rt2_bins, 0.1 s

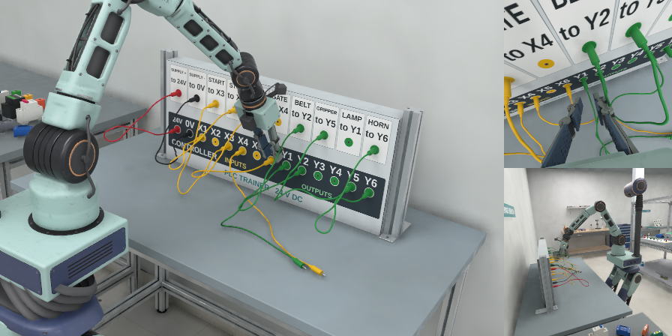R 600 -158 178, 47 -8 -88, -17 -99 0, 27. Base. Camera -715 -863 796, 79 46 -41, 52 -85 6

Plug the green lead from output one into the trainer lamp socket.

0 116 130 129 128 131 113 205 128 128 128
